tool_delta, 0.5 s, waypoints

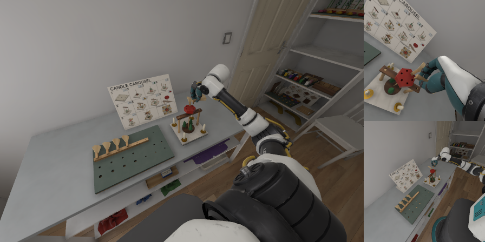R 86 424 585, -1 100 6, -49 -6 87, 7, tips 15 35 124, 24 57 125, 6 58 125, -10 43 56, -22 42 51. Base. Head -36 45. Camera 683, 1 72 69, 100 -1 0

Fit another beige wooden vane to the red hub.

R497499512500499503493t502514495i498492497m500493497r500500500l501499501 B500500500
